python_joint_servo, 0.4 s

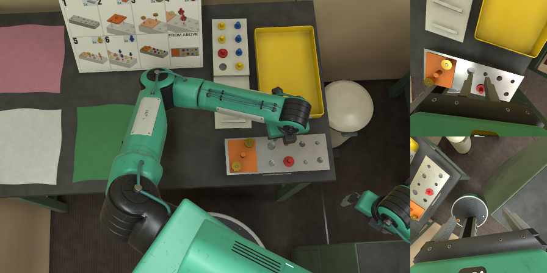R joints 77 56 -78 136 -94 96 -101, 398 -216 1094, 0 0 -100, 0 -100 0, 110. L joints 54 28 -69 110 61 -101 117, 496 74 966, 0 -1 -100, 69 -72 1, 28. Torso joints 757. Base. Camera 88 72 2221, 21 15 -97, 57 -82 0
right.servo_j([1.336, 0.983, -1.353, 2.375, -1.646, 1.679, -1.767])
right.gripper.move(0.110)
left.servo_j([0.941, 0.483, -1.204, 1.911, 1.057, -1.768, 2.038])
left.gripper.move(0.028)
torso.move(0.757)
base.move(0.000, 0.000, 0.000)

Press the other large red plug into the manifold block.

left.servo_j([0.904, 0.570, -1.119, 1.876, 1.057, -1.759, 2.189])
